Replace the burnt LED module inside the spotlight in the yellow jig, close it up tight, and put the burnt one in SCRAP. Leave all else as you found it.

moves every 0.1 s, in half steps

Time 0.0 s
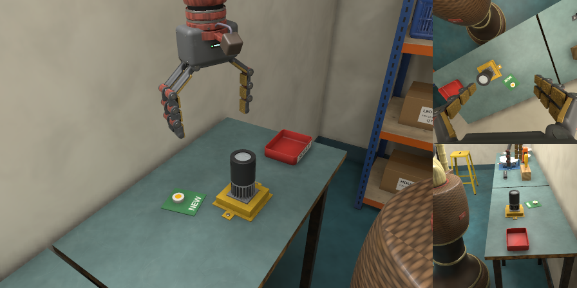C533 R496577386500600500414500450132e571448344

R504496500500500500460
R506496503500514500460
R511496509500536500460
R518498518500566500500
R525500528500592500500
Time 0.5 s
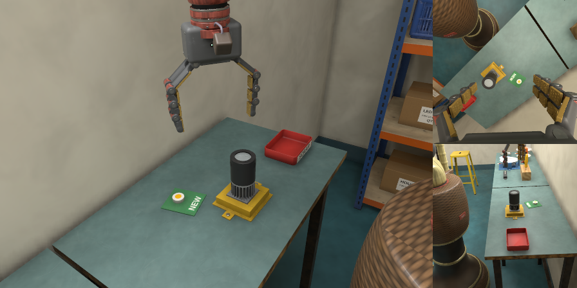C533 R498578389501600499402500482126e571448344

R534504537500606500460
R541508544502610500460
R541516546502610500460
R539526544502610500500
R536538538500610500500
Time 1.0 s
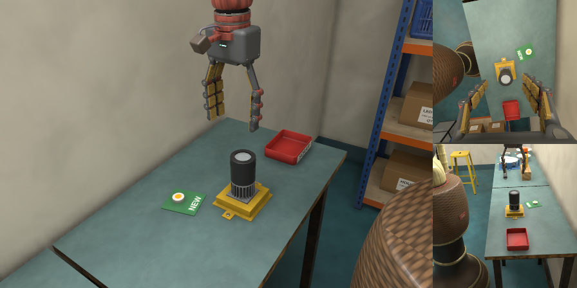C533 R508583400500600499432501573081e572448348

R530546533500610500500
R523548524502612500500
R516546514502612500500
R511540507502596500500
R506532503502574500500
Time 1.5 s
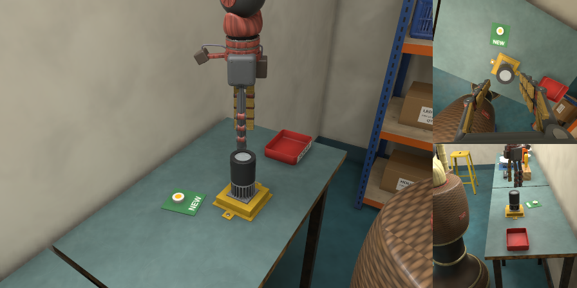C533 R512595405500600499519501598074e568452355

R504522502502546500500
R504514500500520500500
R504506500
hold
hold
R502498498
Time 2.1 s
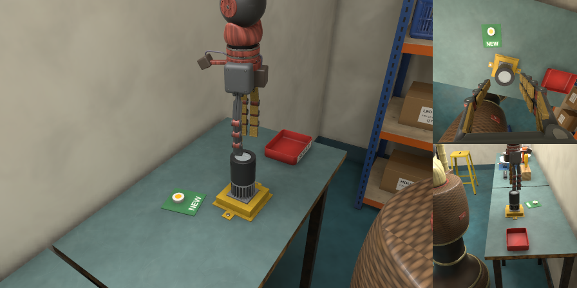C533 R512598405501600499533500594074e567454357

hold
hold
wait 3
R504494500
R506492499
hold
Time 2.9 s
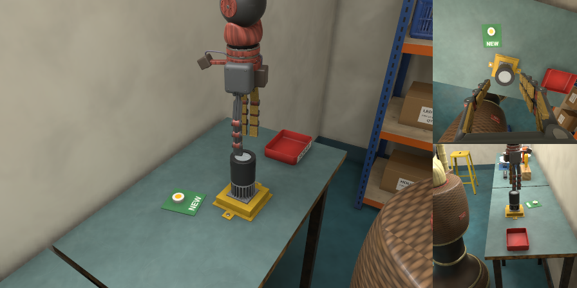C533 R512598405501600499533500594074e567454356

hold
hold
R502512498
R502530498
R502550500
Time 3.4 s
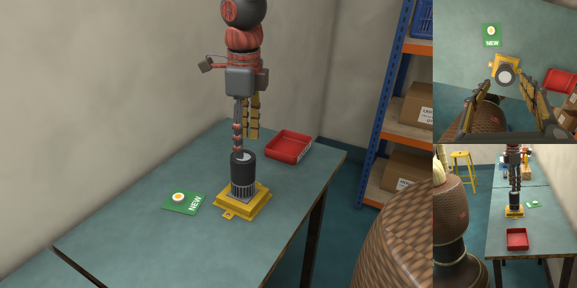C533 R512601405501600499533500594074e565455358

R502558500
R504556500
R504546498
R504532498
R504522498
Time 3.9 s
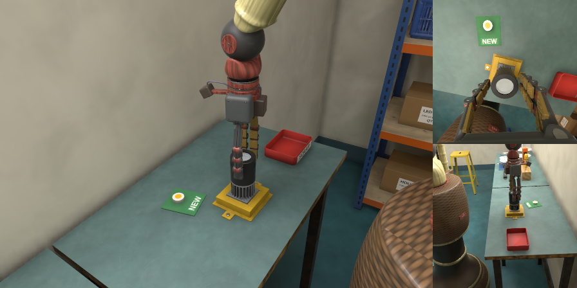C533 R512615405501600499533501594074e559461364

R502508500
hold
hold
R504498500
hold
hold
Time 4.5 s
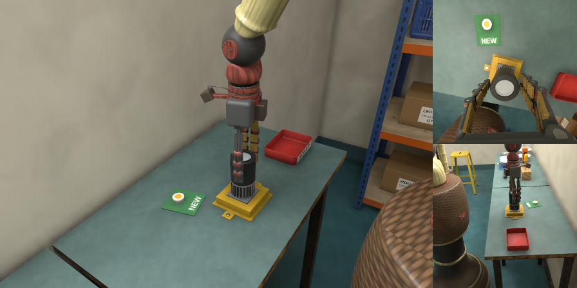C533 R512617405501600499533500594074e558462364

hold
R500496500
R498496500
hold
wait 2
R502496500500500502460
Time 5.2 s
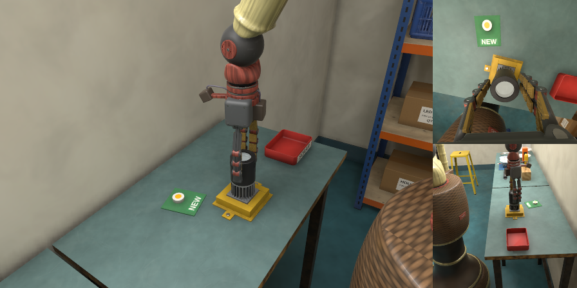C533 R512616405501600499533500594074e558462365

R502496500500500502460
R504498500500500500460
hold
R502496500500500500460
R502496500500500500460
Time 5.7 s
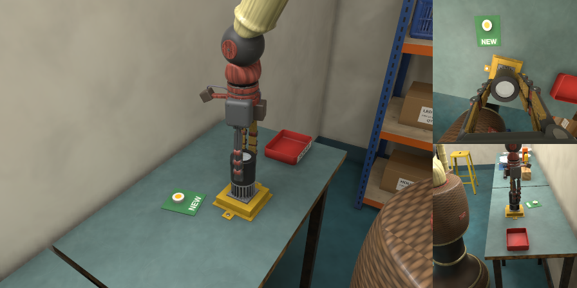C533 R512617405500600499533501594058e558462365

R502496500502500500490
R502496500502500500490
R502496500500488500490
R502496500500468500500
R502496500500440502500
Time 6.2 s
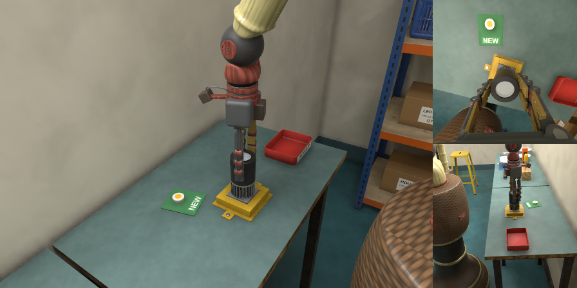C533 R512617405501600499524500597058e558462365

R504496500500412502500
R504496500500396500500
R504496500500390500500
R504496500500390500500
R504496500500392500500
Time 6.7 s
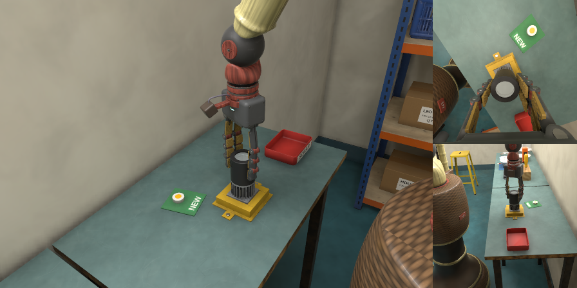C533 R512616405500600500439501580058e558462364

R504496500500392500500
R504496500500392500500
R504496500500390500500
R504496500500390500500
R504496500500392500500
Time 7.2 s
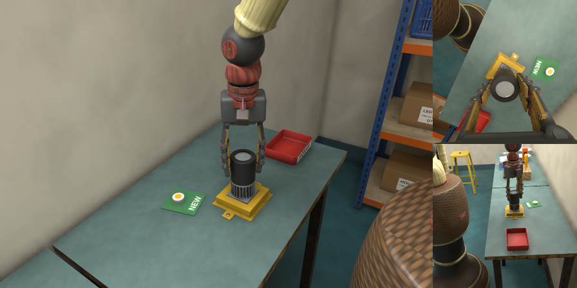C533 R512616405500600500400500493058e558462364

R504496500500392500500
R504496500500392500500
R504496500500392500500
R504496500500392500500
R504496498500390500500
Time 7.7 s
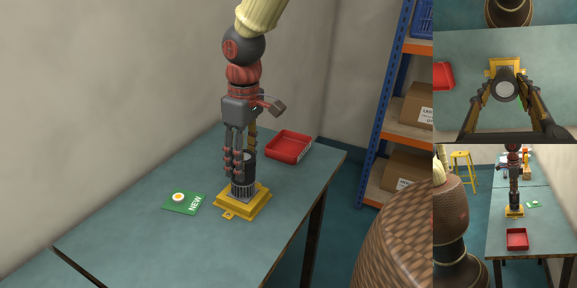C533 R512616405500600500450500414058e558462364

R504496498500390500500
R504496500500392498500
R504496500500392498500
R504496500500392500500
R504496500500392500500
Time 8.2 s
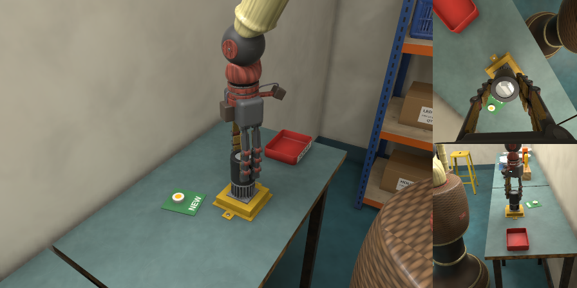C533 R512616405500600500544500410058e558462364

R504496500500392500500
R504496500500390498500
R504496500500390498500
R504496498500392500500
R504496498500392500500
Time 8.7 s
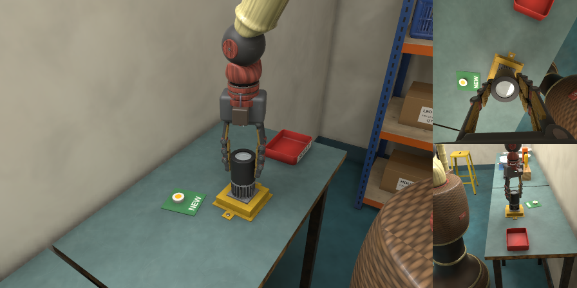C533 R512616405500600500599500488058e558462364

R504496500500402500500
R504496500500424498500
R504496500500452498500
R504496500500478500500
hold
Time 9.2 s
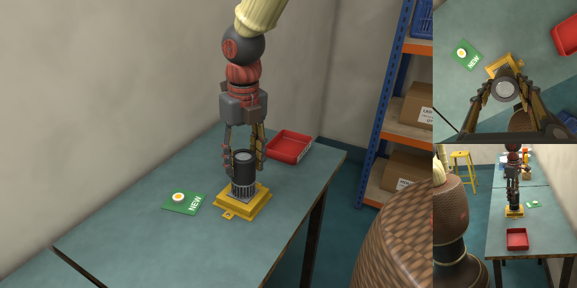C533 R512616405500600500590500545058e558462364

hold
R502496500500500500510
hold
hold
hold
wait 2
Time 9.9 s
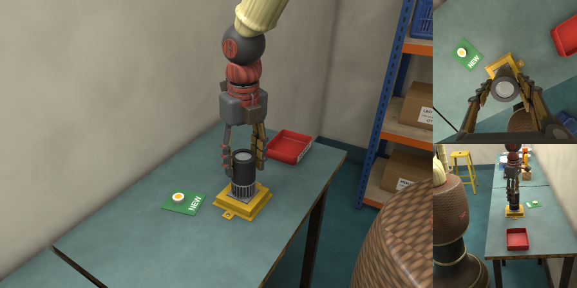C533 R512616405500600499589500545067e558462364

hold
hold
R502498498500504500500
R504496498500522500500
R504496500500546500500
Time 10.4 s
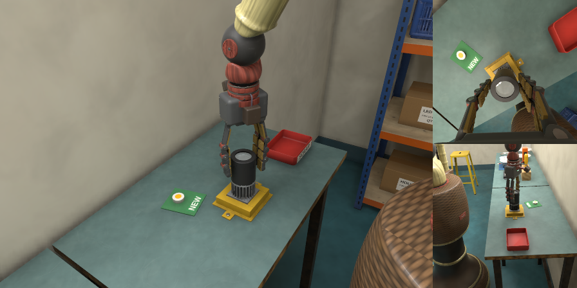C533 R512616405500600499594500535068e558462364

R504496500500574500500
R502498500500596500500
R502498500500606500500
R502496500500608500500
R504496498500608500500
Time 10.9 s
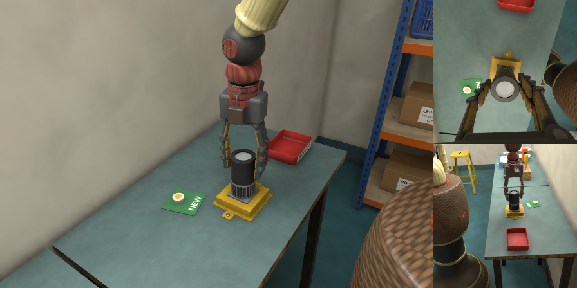C533 R512616405500600500586500450068e558462364

R504496498500608500500
R502498500500608500500
R502496500500610500500
R502496500500610500500
R504496500500608500500
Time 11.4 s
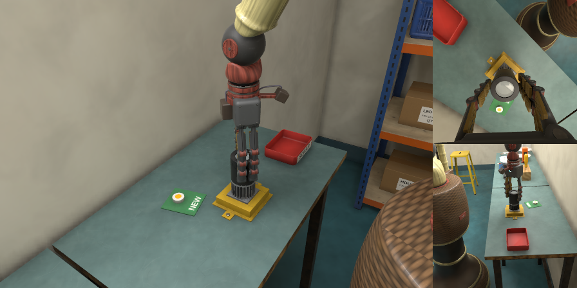C533 R512616405500600500505500400068e558462364

R504498500500608500500
R502498500500608500500
R502496498500608500500
R502496498500608500500
R504496500500608500500
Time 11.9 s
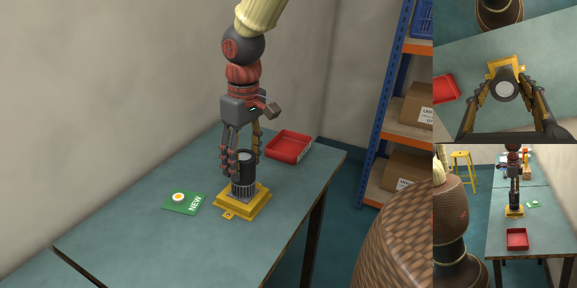C533 R512616405500600500420500440068e558462364

R504498500500608500500
R502498500500608500500
R502496500500608500500
R502496500500608500500
R504496498500610502500
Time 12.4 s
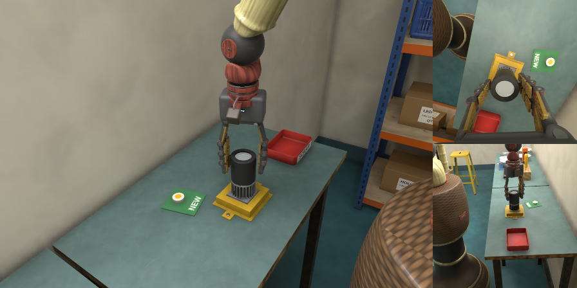C533 R512616405501600500406501533068e558462364

R504496498500610502500
R502496500500608500500
R502498500500608500500
R502498500500608500500
R502496498500608500500
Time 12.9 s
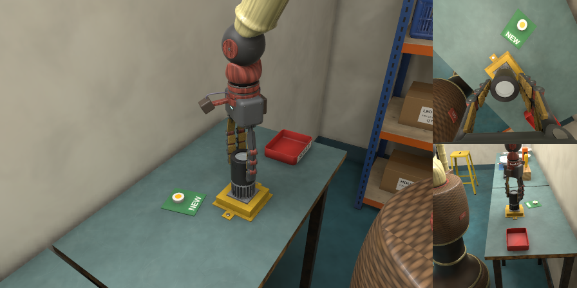C533 R512616405500600499476501597068e558462364

R502496498500604500500
R504496500500586500500
R504498500500564500500
R502496500500534500500
hold
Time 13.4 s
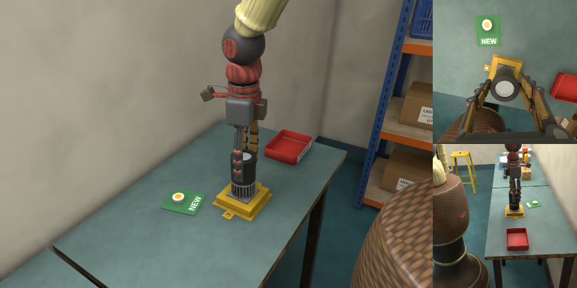C533 R512616405500600499534501594068e558462364

hold
hold
R504498500502500500460
R504498500502500500460
R502498498500500500460
hold
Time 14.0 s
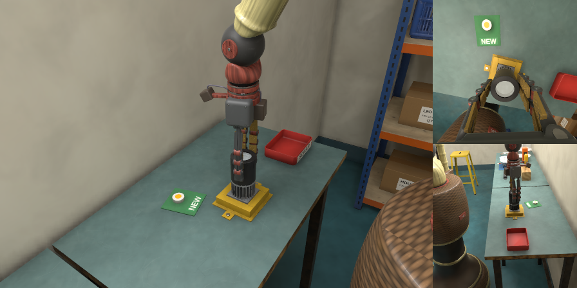C533 R512616405501600500533500594059e558462364

R502496500500500502460
R504496500500500502490
R502496500500500500490
R502496500500500500490
R502496500500488500500
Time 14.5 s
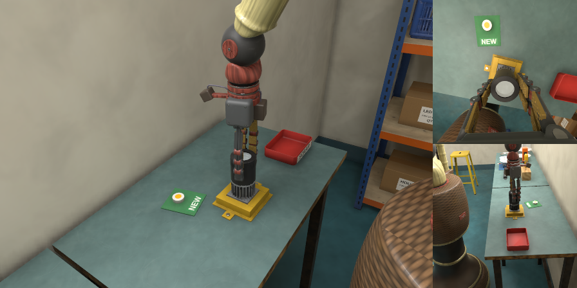C533 R512616405500600500533500594058e558462364

R504496500500468500500
R504496500500440500500
R504496500500414500500
R504496500500398500500
R504496500500392500500
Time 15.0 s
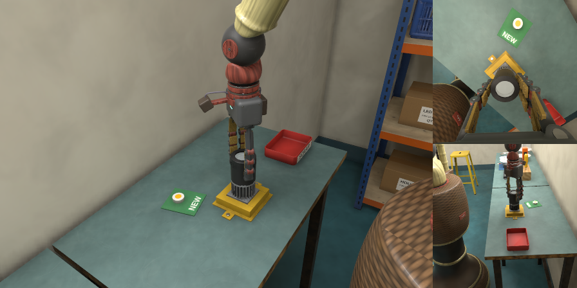C533 R512616405500600500465500594058e558462364

R504496500500392500500
R504496500500392500500
R504496500500392500500
R504496500500390500500
R502496500500390500500
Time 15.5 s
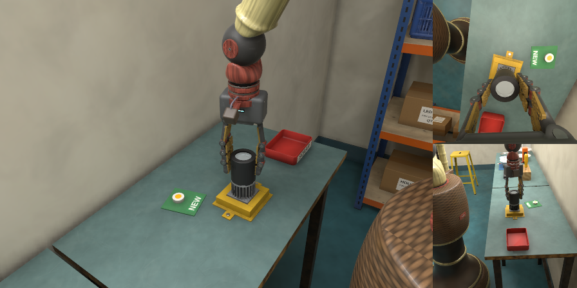C533 R512616405500600500403500523058e558462364

R502496500500392500500
R504496500500392500500
R504496500500392500500
R504496498500392500500
R504496498500390500500
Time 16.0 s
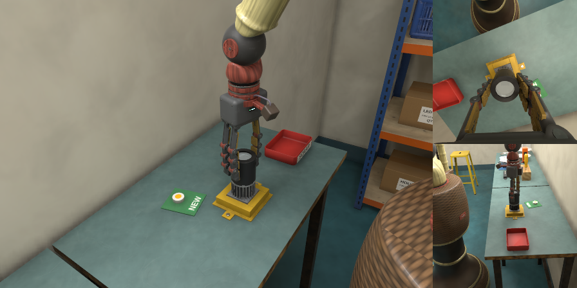C533 R512616405500600500427500432058e559462364

R504496498500390498500
R502496500500392498500
R502496500500392500500
R504496500500392500500
R504496498500392500500
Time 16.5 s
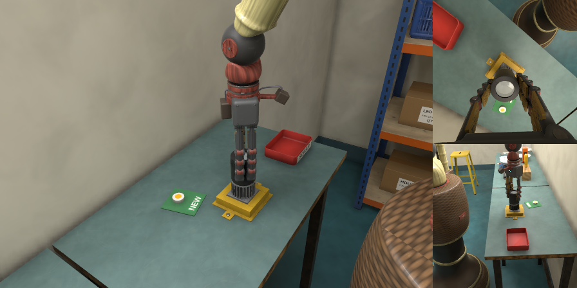C533 R512616405500600500516500401058e558462364

R504496498500392500500
R504496500500390500500
R504496500500390500500
R504496500500392500500
R504496500500392500500
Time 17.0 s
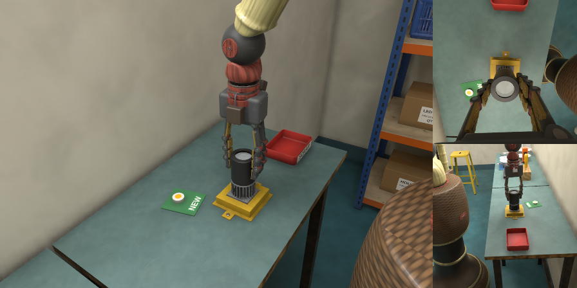C533 R512616405500600500591500459058e558462364

R504496500500392500500
R504496500500392500500
R504496500502402500500
R504496500502424500500
R504496500500452500500
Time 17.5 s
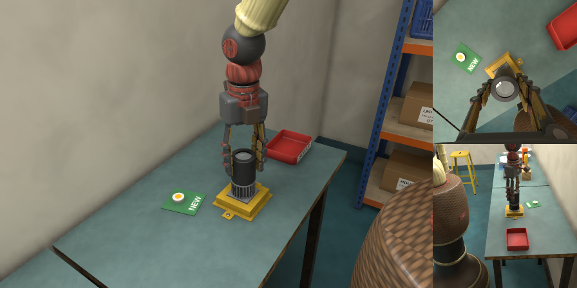C533 R512616405500600500592500540058e559462364

R504496500500478500500
hold
hold
R502496500500500500510
hold
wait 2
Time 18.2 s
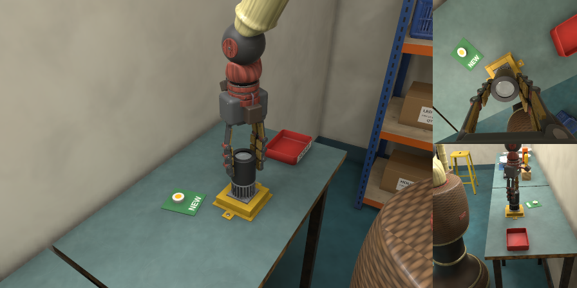C533 R512616405500600500589500545058e558462364

hold
hold
hold
hold
R504496498500504500500
R504496498500522500500
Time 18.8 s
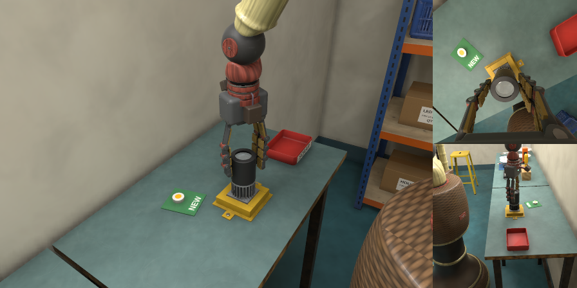C533 R512616405500600500590500544068e558462364

R502496500500546500500
R502498500500574500500
R502498500500596500500
R504498500500606500500
R504496500500608500500
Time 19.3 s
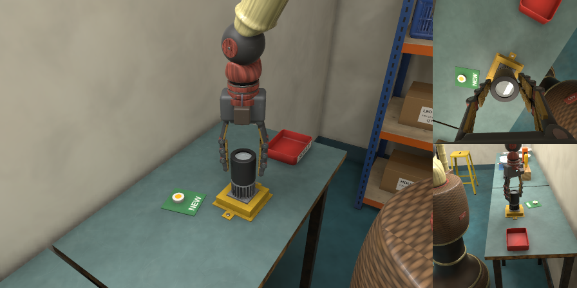C533 R512616405500600499597500477068e558462364

R502496500500608500500
R502496500502610500500
R502498500502610500500
R502496498500608500500
R502496500500608500500
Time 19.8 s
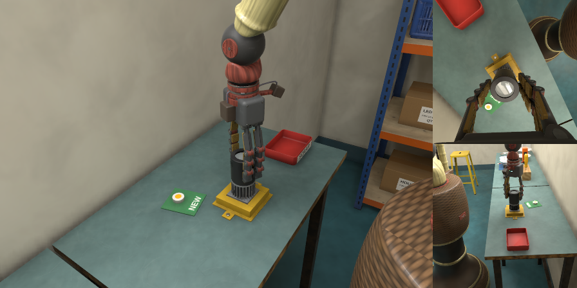C533 R512616405500600500534500406068e558462364

R504496500500608500500
R504498500500608500500
R504498500500608502500
R502496500500608502500
R502496498500608500500
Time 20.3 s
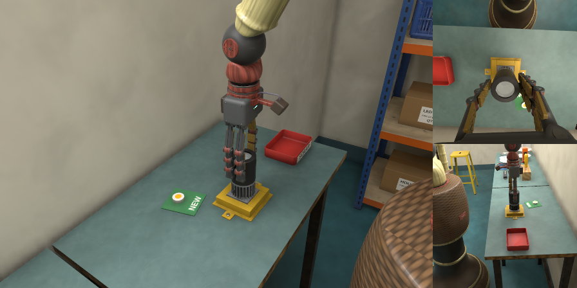C533 R512616405500600500441500419068e559462364

R502496498500608500500
R502498498500608500500
R504496500500608500500
R504496500500608500500
R502496500500610500500
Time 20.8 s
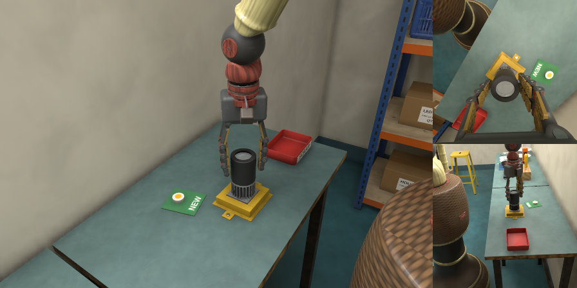C533 R512616405501600500400501504068e558462364

R502498500500610502500
R502498500500608502500
R504496500500608500500
R502496498500608500500
R502496498500608500500
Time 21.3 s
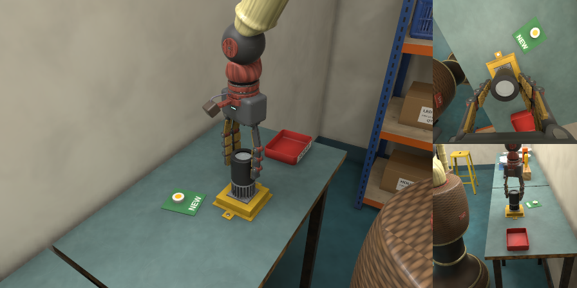C533 R512616405500600500449500586068e558462364

R502498498500608500500
R502496500500604500500
R504496500500586500500
R504496500500564500500
R502498500500534500500
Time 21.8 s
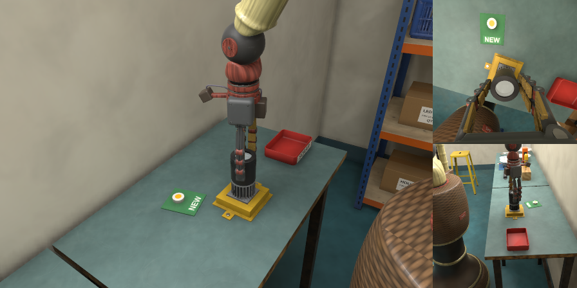C533 R512616405501600499529501596068e559462364

hold
hold
R504496500502500502500
hold
R504496498500500500500
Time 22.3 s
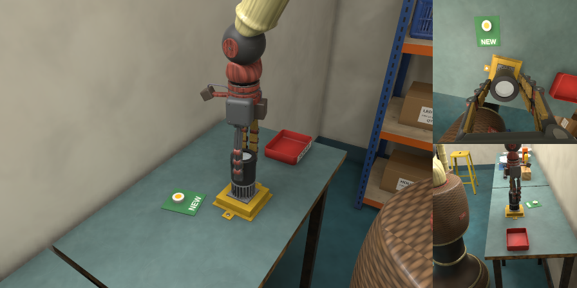C533 R512616405500600500534500594068e559462364

hold
hold
R502496500500500500460
R502496500500500500460
R502496500500500500460
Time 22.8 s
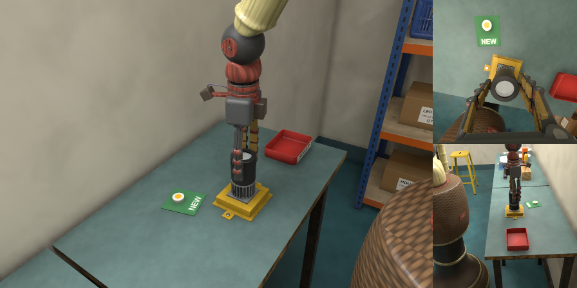C533 R512616405501600500534500594067e558462364

hold
R502498500500500502460
R502498500500500502490
R504498500500500500490
R502498500500500500490
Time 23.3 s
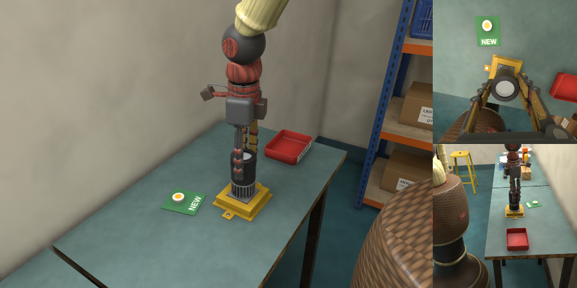C533 R512616405500600500534500594058e558462364

R502498500500496500500
R502498500500478500500
R502498500500454500500
R502498500500426500500
R502498500500404500500
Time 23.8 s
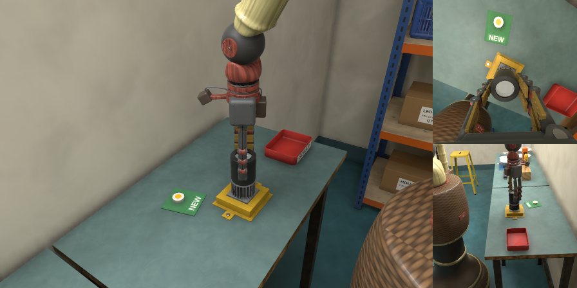C533 R512616405501600500503500600058e558462364

R502498500500394500500
R502498500500392500500
R502498498500392500500
R502498498500392500500
R502496498500392500500
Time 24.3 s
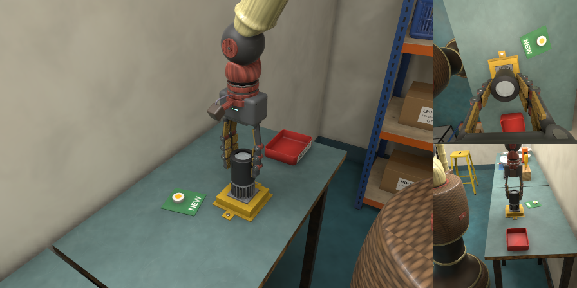C533 R512616405500600500419500559058e558462364

R504496500498390500500
R504498498498390500500
R504496498500392500500
R504496498500392500500
R504498498500392500500
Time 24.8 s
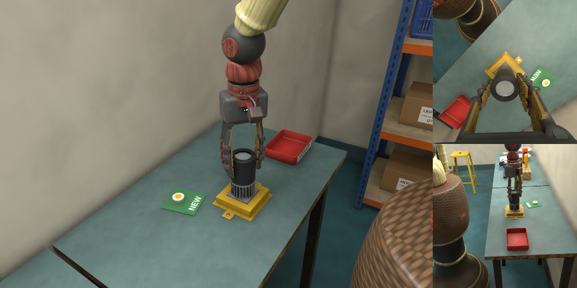C533 R512615405500600500406500465058e559462363

R504498498500392500500
R504498498500392498500
R504498498500390498500
R504498500500390500500
R506498499500392500500
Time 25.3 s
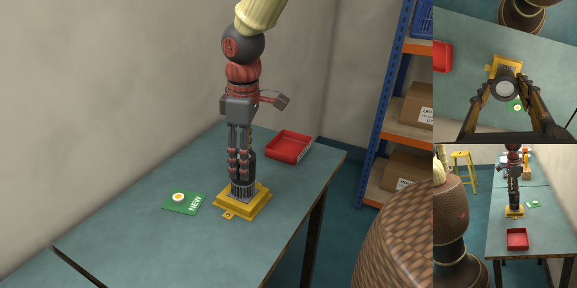C533 R512615405500600500478500403058e559462364

R506496499500392500500
R504498500500390498500
R504498500500390498500
R504498500500392500500
R504496500500392500500
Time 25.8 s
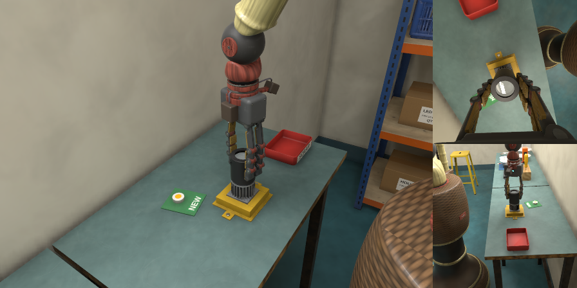C533 R512615405500600499569500427058e559462364

R504496500500392500500
R504498500502390500500
R504496500502390500500
R504496500502394500500
R504498500500414500500
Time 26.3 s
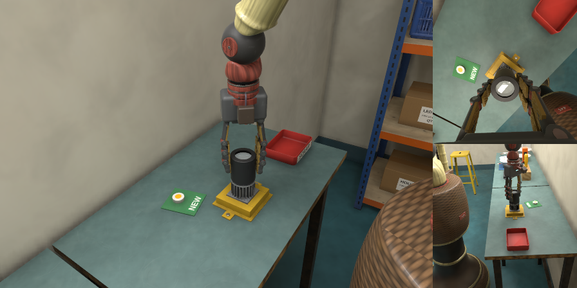C533 R512615405500600500599500516058e559462364

R504498500500438500500
R504498500500466500500
hold
R504498500500498500500
hold
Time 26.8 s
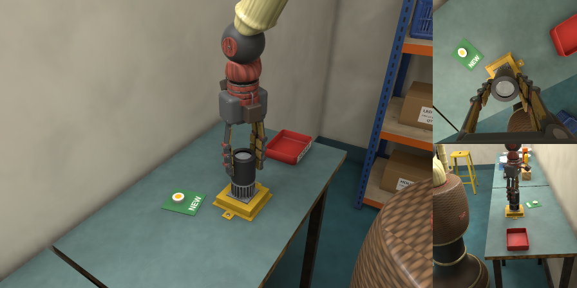C533 R512615405500600500589500545058e559462364

R504498500500500500510
hold
hold
hold
hold
hold
